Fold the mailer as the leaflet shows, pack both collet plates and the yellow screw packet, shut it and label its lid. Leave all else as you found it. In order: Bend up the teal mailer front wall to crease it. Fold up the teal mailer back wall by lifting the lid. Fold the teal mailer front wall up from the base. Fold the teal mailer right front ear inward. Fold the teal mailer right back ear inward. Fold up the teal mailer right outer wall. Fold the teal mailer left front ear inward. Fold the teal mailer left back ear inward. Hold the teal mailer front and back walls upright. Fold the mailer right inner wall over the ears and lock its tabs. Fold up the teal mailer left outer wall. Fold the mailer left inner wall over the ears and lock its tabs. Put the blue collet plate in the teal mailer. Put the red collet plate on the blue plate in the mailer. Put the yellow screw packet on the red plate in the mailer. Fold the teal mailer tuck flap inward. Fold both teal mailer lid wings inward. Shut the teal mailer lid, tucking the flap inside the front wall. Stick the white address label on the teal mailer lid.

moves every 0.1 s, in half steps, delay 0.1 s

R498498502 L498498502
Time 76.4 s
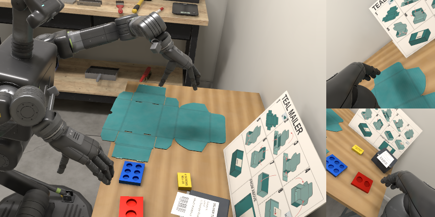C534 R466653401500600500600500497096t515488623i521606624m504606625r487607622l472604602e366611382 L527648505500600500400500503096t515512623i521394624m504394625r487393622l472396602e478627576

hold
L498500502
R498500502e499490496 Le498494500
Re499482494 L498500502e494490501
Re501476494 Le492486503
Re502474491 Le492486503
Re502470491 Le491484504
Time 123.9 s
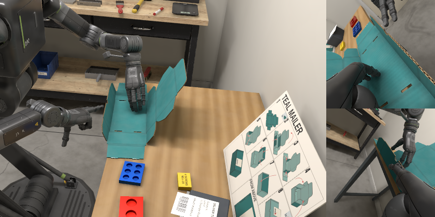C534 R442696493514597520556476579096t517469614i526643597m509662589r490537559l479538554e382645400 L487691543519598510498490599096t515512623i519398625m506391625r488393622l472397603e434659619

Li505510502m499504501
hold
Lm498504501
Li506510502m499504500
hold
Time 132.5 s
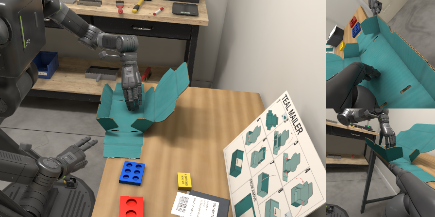C534 R438705462483582555564466569096t517469614i527644597m504653602r490537559l479538554e378628393 L484690543519598511496490599096t515512623i520398625m505394625r488393622l472397603e432660621

R492508506508504502500 Li510511503
hold
hold
R500498502
hold
R500508502 Li509511502
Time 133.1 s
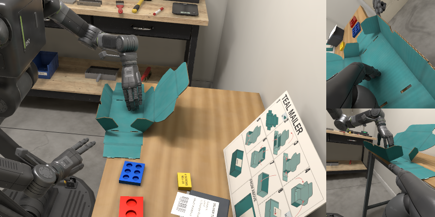C534 R437706462484579559565464567096t517469614i527644597m504653602r490537559l479538554e377630394 L484690543519598511496490599096t515512623i521398626m504394625r488393622l472397603e432660621

R502536504e491544518
R510558505 Li509510502
R528550509
R551522512
R563502513
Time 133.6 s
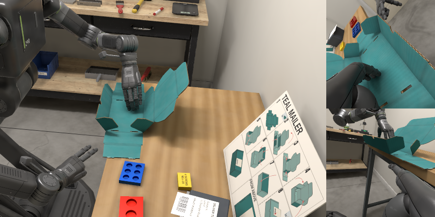C534 R442715463484579559565464567096t517469614i527644597m504653602r490537559l479538554e378642399 L484690543519598511496490599096t515512623i521398625m504394625r488393622l472397603e432660621

R557490511 Li509511502
R536468506
R516448501500498498500 L488526509
R514440497500492492500
R520446499499486486500
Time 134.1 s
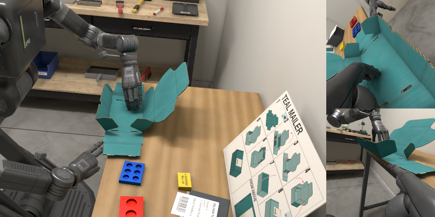C534 R449709465484580558564464568096t517469614i527643597m504653602r490537559l479538554e382642399 L484690543519598511496490599096t515512623i522398625m504394625r488393622l472397603e432660621

R532454504499480478500m501500499
R539464514499478470500m501502498 Li508511502
R541474522500476466500i498501498m502505495
R542484530500476466500i495502497m503506493e533530518
R540490540502478466500i492502497m503509488
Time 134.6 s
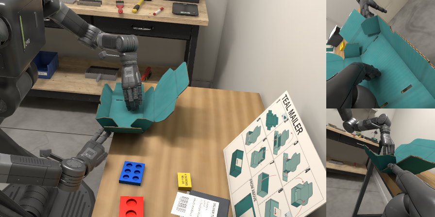C534 R457701466491583555542453577096t517469614i530644596m504650606r490537559l479538554e386642399 L484690543519598511496490599096t515512623i521399625m504394625r488393622l472397603e432660621

R534496548502482470500i488500500m503508490 Li507511503
R521498553503490480500i496499501
R510498548501494488500i503499502m499505492 Li507510502
R502498532i506499502m497505492
Rm495505492
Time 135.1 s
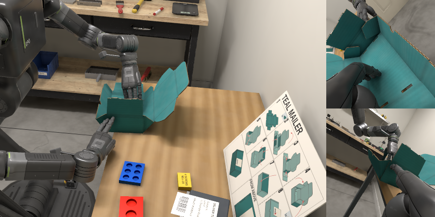C534 R463700476500583556525445580096t517469614i523644596m506657598r490537559l479538554e392650404 L484690543519598510496490599096t515512623i522399626m504394625r488393622l472397603e432660621

Rm495505492
Rm497505492
Rm501502495 Li506510502
Rm505500500
Rm508494509
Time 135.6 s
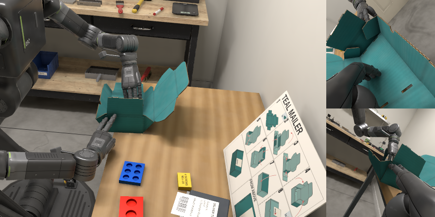C534 R463700477501583556524445580096t517469614i526644596m501662589r490537559l479538554e392650405 L484690543519598510496490599096t515512623i522399625m504394625r488393622l472397603e432660621

Rm511487516
R498480498t498524511i496465525m501439535r499502534l501498526
R496444492t498530511i495444529m498436531r498539562l497521551
R499408488492498498500i495448523m496446519r498544558l493546551e500440462
R511386487486494497500t499516502i498469507e514428459
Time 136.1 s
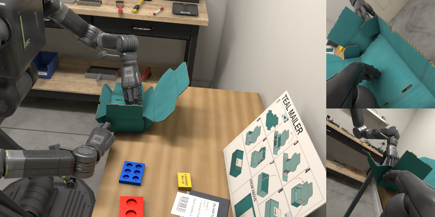C534 R462691476501583556524446581088t515494624i522596624m504599625r489563617l477553603e391645401 L484690543519598510496490599096t515512623i521399625m504394625r488393622l472397603e432660621

R526380491478490493500t500510500i499484501m500491500
R542378496469486489500i500494500m500490500 Li506510502
R549384510461484488500i500495500m500488500
R551392527455484488500t500501498i500497500m500489500
R547408552449484488500t499507500i500497500m500495500
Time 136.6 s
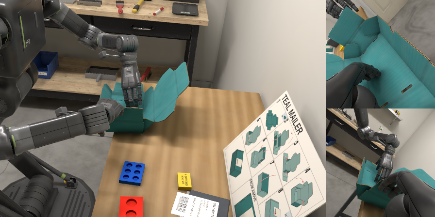C534 R471664475503594533511467594062t515504624i521580625m504581625r488579622l472581610e404634398 L484690543519598510496490599096t515512623i521399625m504394625r488393622l472397603e432660621

R544426574447486491500t500503500i500499500m500500499
R537458592449488488500t500513500i500494500m500498500 Li505510503
R531496607455492486500t502527496i500485498m500492499
R525534609463494484500t500501500i501500500m500499501
R519562605473496483500t500499500i500504500m500501500
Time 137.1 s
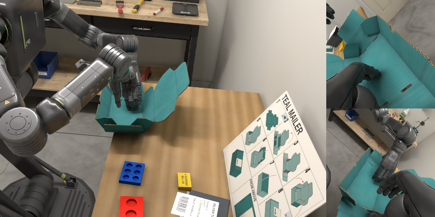C534 R479658495511599495501505600032t516525623i521569624m504575625r488579622l472581610e434633414 L484691543519598510497490599096t515512623i521398626m504394625r488393622l472397603e432660621

R514584585481498485500t499490501i500509501 Li505510502
R511602562489500489500m500501500 Li506509502
R510610536494500494500
R509604516e487538515 Li506509502
R506588506
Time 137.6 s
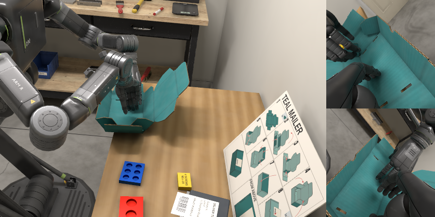C534 R483680508518597485501515599048t515516624i521578625m504578625r488579622l472581610e438642426 L484691544519598510497490599096t515512623i521398625m504394625r488393622l472397603e432660621

R502572500
R500554500
R500534500
R500522500 L496516502510500502500i506510502
R500526496i500503501 L506498494506498498500
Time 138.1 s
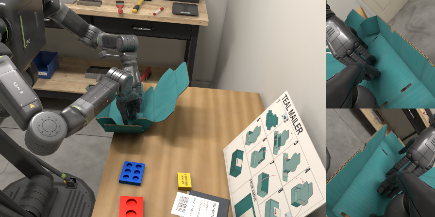C534 R483690509519597487501514599045t515516624i520574624m504578625r488579622l472581610e436646427 L484691544519598510496490599096t515512623i521397625m504395625r488393622l472397603e432660621

R502528494i501505501 L505474490504498498500i505511503m501499500
R502526492i501507502 L496446494504498498500i503510502m501498500
Ri501509502m500502500 L482422509504498500500i498497500
Ri501510502 L472416531504496502500i496489497m501497499
Ri501511502 L463426558504490506500i495487497
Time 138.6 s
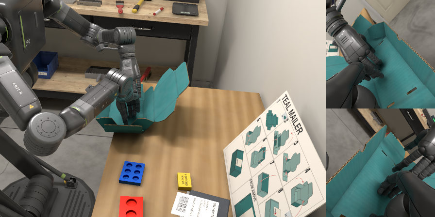C534 R483691509520597488500512599045t515516624i520573624m504578625r488579622l472581610e435647426 L482680544520597512494489599096t515512623i525405627m504394626r488393622l472397603e434658621

Ri502512502 L456444584504484510500m500500499
Ri502513502 L445468597505482512500m500501500
Ri502514503 L431494598505482514500
Ri502515503 L420518586505484514500i500498499
Ri501516502 L414532578503486514500
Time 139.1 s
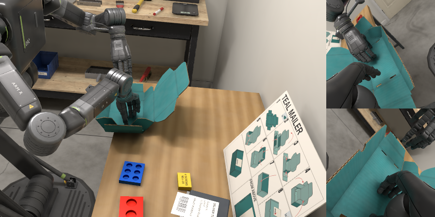C534 R483690509520597488501512599045t515516624i521573625m504579625r488579622l472581610e436647426 L466672566510598517481485597096t515512623i521396625m504394625r488393622l472397603e421649641

Ri501518501 L412538574501486512500e384448582
Ri501519501 L412540574501486512500e380420582
L419538568501486512500
Ri502520501 L431532559500488510500
Ri502520501 L442528549500490510500
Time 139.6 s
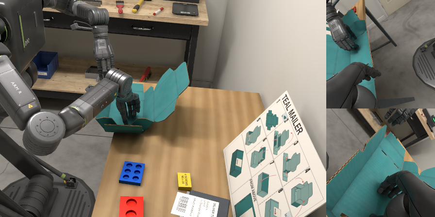C534 R483690509520597488501512599046t515516624i521574625m504579625r488579622l472581610e435646426 L447680581500598518473483595096t515512623i521399626m504394625r488393622l472397603e400635657

Ri502521500 L454522538
Ri502522500 L473514521
Ri502523500 L490504508500498502500
Ri502523500 L502500500500498502500
Ri502523500
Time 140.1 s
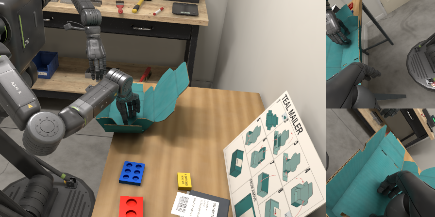C534 R483690509519597488501512599047t515516624i521575625m504579625r488579622l472581610e435646426 L438683588496598518469482593096t515512623i521399626m504394625r488393622l472397603e396607664

Ri502524500
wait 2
Ri501525499
L506500500
Ri501525499
Ri501525499
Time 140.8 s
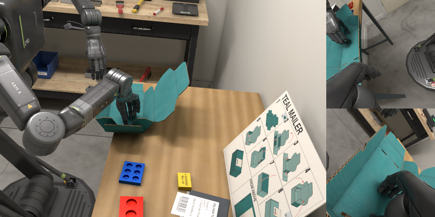C534 R483690508519597488501512599047t515516624i521576625m504579625r488579622l472581610e435646426 L438683588496598518469481593096t515512623i521399626m504394625r488393622l472397603e395608664

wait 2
Ri502526499 Lt501508497i501490496m500488497r500507500l500507504
Lt501516493i502492497m500481494r499517503l498510505
Lt502518491i503492497m500481494r498519503l496517507
Li502492497m500482492r497519501l497517505
Lm500484491r498519500l498517504
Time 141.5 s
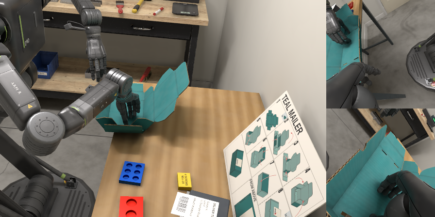C534 R483690508519597488501512599047t515516624i521576625m504579625r488579622l472581610e435646426 L438683588496598518469481593096t517529615i523393624m504373619r486413624l469415611e395608664

Li501492496m500486492r500519498l500517502
Li501493496m500490494r502518497l502517501
Li501493496m500494496r502517495l504516499
Li501492496m500494497r502517494l506515498
Ri501527499 Lm500495497r502516493l506515497
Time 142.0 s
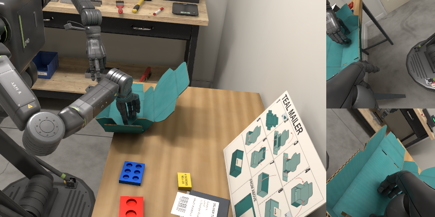C534 R483690508519597488501512599047t515516624i521576625m504579625r488579622l472581610e435646426 L438683588496598518469481593096t517531614i524384620m504356609r487441619l473443612e395608664

Li501493495m500496497r502515492l506513496
Li500493495m500495496r502514491l503507498
Li500493495r502513490
L512510497m500496497r502513489l501502499
Ri502527498 L521524489498500502500i501493495m500498498r501511488l501500500e481602487
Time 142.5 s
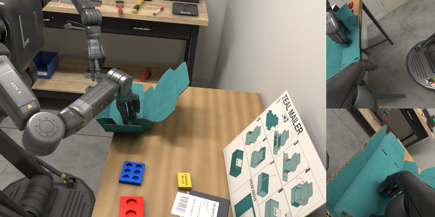C534 R483690508519597488500512599047t515516624i521577625m504579625r488579622l472581610e435646426 L438683588496598518469481593096t517531614i524378616m504349604r490462607l478454609e395608664

L531540480496502504500i501493495r502510488e487636475
L537542478i501493495m500499499r501509487l501500499
L553524483500506506500i501493495r501507487l500499500
L570502491502508508500i501493495r501504490l501500500
L582478490505512512500i501494494r500502492l502503498
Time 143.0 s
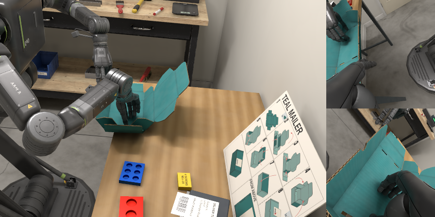C534 R483690508520597488501512599048t515516624i521577625m504579625r488579622l472581610e435646426 L447690584493598517472482594096t517531614i525370611m504347602r492476587l478455608e395633658

L581466482505514514500i500494494r500500494l502503498
L574462466507516516500i500494494r500499494l500501499
L564464451507518516500i500494494m499498498r500499495l501502498
L547474438507518516500i501494494m498496496r500498495l502503497
Ri501526499 L533484432507518516500i501494494m497494493r500498495l502504497
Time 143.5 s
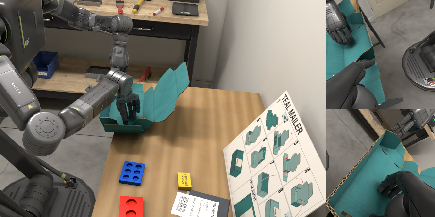C534 R483690508519597488500512599048t515516624i521577625m504579625r488579622l472581610e435646426 L463683576483595524489474596096t517531614i526365606m504348604r492476577l480460605e421649641

L515496437507516516500i501494494m498494492r500498495l502504496
L503504446505514512500i501494494m499495493r500498495l502504496
L498506468502508508500i501495493m502495492r499498495
Ri501525499 L500504492500502502500i501495493m502498497r499497496l501503496
L504498534498492492500i502495493m502501501r499497496l501503496
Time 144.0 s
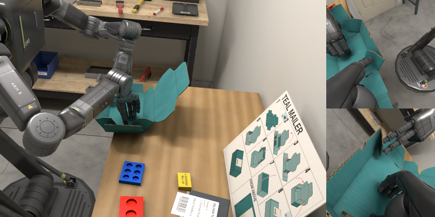C534 R483690508519597488500512599048t515516624i521577625m504579625r488579622l472581610e435646426 L464682565478593530500470595096t517531614i526359600m504342597r491472568l482465600e432653630

L505498566493486486500r500497496l501503496
L522504589i503495493r500497496l501503495
L545514590498498500500i501495493r500497496l501503495
L570520585502508508500r500496497l501502495
L586520578505512512500i499497496r499496497l501502495
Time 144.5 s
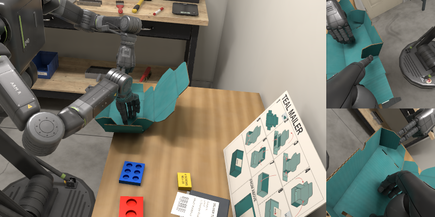C534 R483690508520597488501512599048t515516624i521577625m504579625r488579622l472581610e435646426 L471684583480594526495472596096t517531614i528355595m504346602r491467562l483470592e425648640

Ri502524500 L592514570504510510500i499499498r499496497l501502495
L591508564r499497497l501502495
L595502549i500499499l501501495
L598500531l501501495
L601500509l501501495
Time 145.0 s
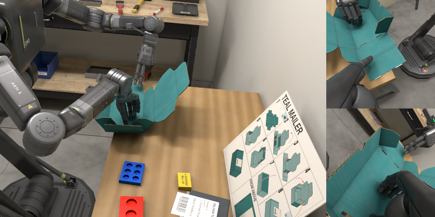C534 R483690508519597488500512599047t515516624i521576625m504579625r488579622l472581610e435646426 L492686596477593529500470596096t517531614i527355595m504346602r490462558l484472585e437644633

Ri502525499 L600502495i500501500l501501495
L593504479i500501501l501501495
Ri502526499 L576506464i500502502l501500495
L528510455502498498500l501500495
L476512455502494496500l501500495
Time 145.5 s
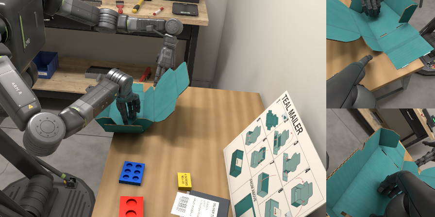C534 R483690508519597488500512599047t515516624i521577625m504579625r488579622l472581610e435646426 L510687591477593529500470595096t517531614i527356596m504346602r490462558l483473578e452639618

Ri501526498 L435510473500490494500l501500495
Ri501527498 L418502492498486492500l501500495
L412492494498480492500r500500501l501499495
L413482486498476492500l501499495
L420474466498474490500l501499495
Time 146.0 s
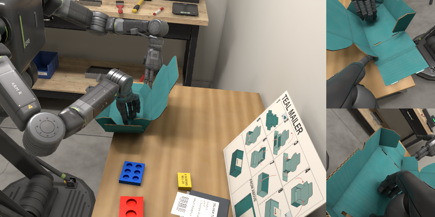C534 R483690508519597488500512599047t515516624i521577625m504579625r488579622l472581610e435646426 L492686586479594526485471594096t517531614i526357597m504346602r490462558l482472572e436648632

L428474452498474490500i502500500l501499495
L439480435497470488500l501498495
L450490424497468488500i503500499l501498496
L466502420497464486500i503499498l501498496
Ri501526499 L480514419497466486500i501498498m500496495l500498496
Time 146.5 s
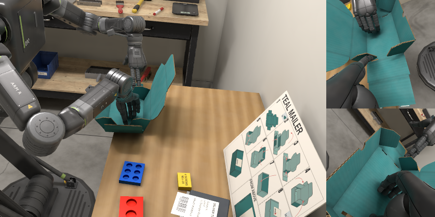C534 R483690508519597488501512599048t515516624i521577625m504579625r488579622l472581610e435646426 L479682573483596521462474589096t517531614i528357597m504347603r490462558l482470566e427651636

L496522428497470488500i499499499m502494492l500498496
L509524439498476492500i498500501l500498496
L512518465498486496500m502495492l500498496
L508508492500496498500m501495492l500497496
L502490534500512504500m500495492l500497497
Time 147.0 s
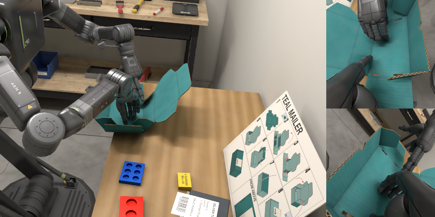C534 R483690508519597488500512599048t515516624i521578625m504579625r488579622l472581610e435646426 L478687559487598516443479580096t517531614i527356597m506342596r490462558l480467559e426658629

L495476568500526510500m498495492l500497497
L497478594501534512500m496496494l500497497
L493496600500532508500m495500499l500497497
Ri502526498 L473518599500522498500m499505508l500498498
L450532591498512490500m501509512
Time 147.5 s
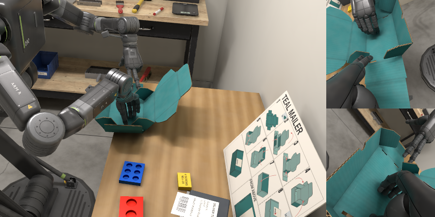C534 R483690508519597488500512599048t515516624i521577625m504579625r488579622l472581610e435646426 L475684578487597520463477590096t517531614i527356597m502339591r490462558l479463555e420649642

L455528560498506490500m502508511
Ri502526499
Lm501501502
hold
Ri502526499 L504500500
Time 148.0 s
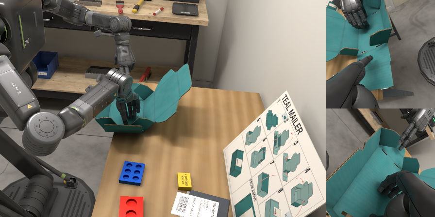C534 R483690508519597488501512599048t515516624i521577625m504579625r488579622l472581610e435646426 L469688586492598519464479591096t517531614i527356597m504346602r490462558l479462555e410645649

L504500502498498502500
Ri501525499 L508504502492488508500
L516508499485480517500
L520510497479474521500
L520510495477472521500
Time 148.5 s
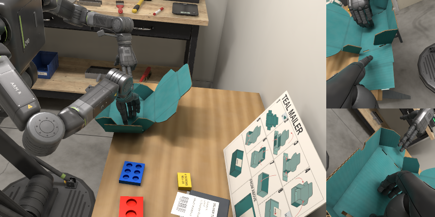C534 R483690508520597488501512599048t515516624i521577625m504579625r488579622l472581610e435646426 L470688585484598512458482589096t517531614i527356597m504346602r490462558l479462555e410645649

L520508495475470523500
L520508493475470523500
L520506491477472523500
L520506491477472521500
L521504489477472521500
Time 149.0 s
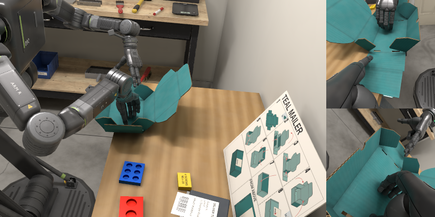C534 R483690508519597488500512599048t515516624i521577625m504579625r488579622l472581610e435646426 L474690582465593485439490579096t517531614i527356597m504346602r490462558l479462555e410650646

Ri502525499 L521502489477472521500
L521500487477472523500
Ri502524499 L521500487477472523500
L523500487477470523500
L523498485477470521500
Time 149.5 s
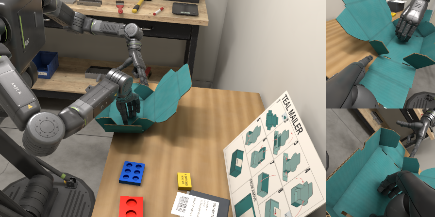C534 R483690508519597488501512599048t515516624i521577625m504579625r488579622l472581610e435646426 L478689578456580459424491564096t517531614i527356597m504346602r490462558l479462555e410654642

L523498483477472521500
L525496483477472521500
L527494483477472523500
L529492483477472523500
Ri501524500 L529492479477472523500
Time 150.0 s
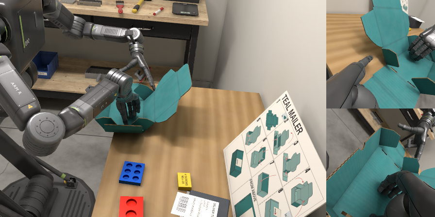C534 R483690508519597488501512599047t515516624i521577625m504579625r488579622l472581610e435646426 L483688574455564437413487548096t517531614i527356597m504346602r490462558l479462555e410658639

L529490471477472521500
L525492447481476519500
L520494423485480515500
L510498409490488508500
Ri501525499 L496500412496494502500
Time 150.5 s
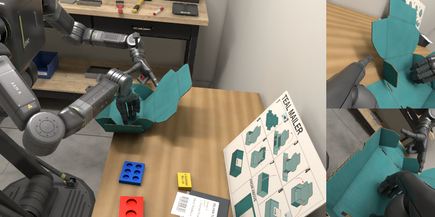C534 R483690508519597488501512599047t515516624i521576625m504579625r488579622l472581610e435646426 L488685561461546420408480534096t517531614i527356597m504346602r490462558l479462555e411663634

Ri502526498 L473500441500496498500
L452502470500496494500e454512504
L441504491500494492500i501499498
Ri501526499 L444506493499492488500i501498497
L457514488499486482500i501498496
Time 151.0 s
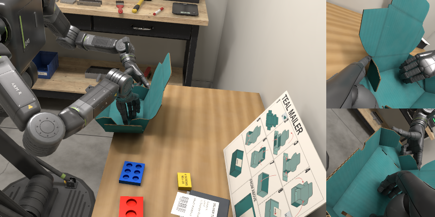C534 R483690508519597488500512599048t515516624i521577625m504579625r488579622l472581610e435646426 L479685551466546418406484529096t517531614i527355595m504346602r490462558l479462555e404666631

L477522481499478474500i501501500
L491524476499472474500i500505505
L499520476499468478500i500509511
L505516482500470492500i500507509
Ri502526498 L509512486498474504500i500505507
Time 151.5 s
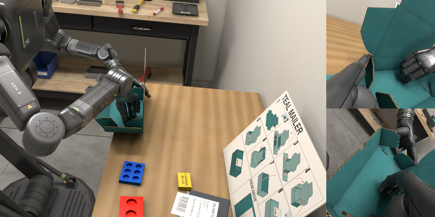C534 R483690508519597488500512599048t515516624i521577625m504579625r488579622l472581610e435646426 L475689546493550414400502509096t517531614i527356595m504346602r490462558l479462555e388670629

L508510492t501499501i499505507
L506510494498494506500t501496503i498504505
Ri502526499 Lt502493505i498501502
Lt501493504i498499499
Lt500496502i500495493l500499500
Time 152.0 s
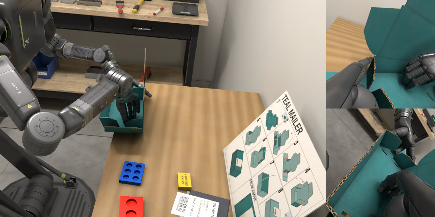C534 R483690508520597488501512599048t515516624i521577625m504579625r488579622l472581610e435646426 L476689545500550413400500500096t515528616i525358600m504346602r490462558l479462554e384673624

Lt500499500i501495493
hold
Lt503502499i502499498m500502501l500500501
Lt503495504i503496494m500506506l500501501
Ri502525499 Lt502495503i504495493m500507506
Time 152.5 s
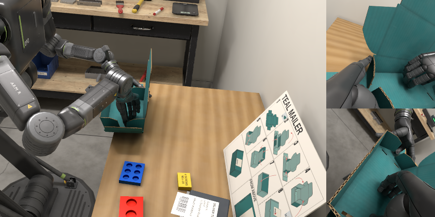C534 R483690508520597488501512599048t515516624i521577625m504579625r488579622l472581610e435646426 L476690545500550413400500500096t515530614i526356596m504348603r490462558l479462554e384673624

L502508494i505495493m500507507l500501502
Li504496493l501500502
Lt503499501i502498496
Lt508498502i499500500l501498501
Lt510498502i496500500m500502501l500498500
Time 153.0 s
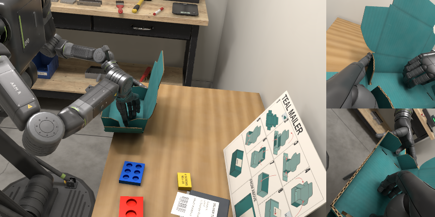C534 R483690508520597488501512599048t515516624i521577625m504579625r488579622l472581610e435646426 L476689545500550413400500500096t515525618i529351590m504355610r490462559l480463555e384673624

Lt499494503i497504506m500501500l499499499
Lt497496501i497505507m500502500
L504510494498498504500t496497501i499505507m501502501
Li500505507l500501500
Li502505506m501501502
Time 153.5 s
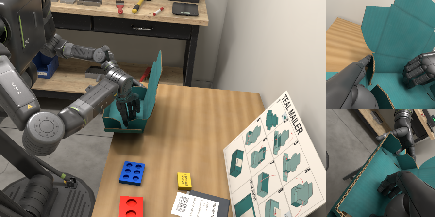C534 R483690508520597488501512599048t515516624i521577625m504579625r488579622l472581610e435646426 L476690545500550413400500500096t513522619i525354594m504357611r490462558l479462554e384674624

Li503503504m501500501l500501501
Lt499496502i505502502m500499500l501500501
hold
Lt505487506i499506507m499504503l500499500
Lt508481507
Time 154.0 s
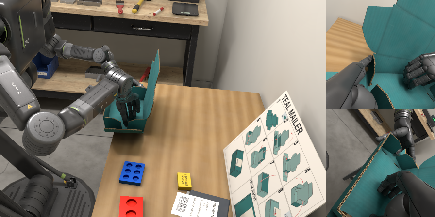C534 R483690508520597488501512599048t515516624i521577625m504579625r488579622l472581610e435646426 L477689545501550413400500499096t512520620i527355595m505356611r490462559l480463554e384674623

Lt510477507l500498500
Ri501525499 Lt511478506m500503501
Lt511479505m500504501
Lt510482504m500504502l501500501
hold
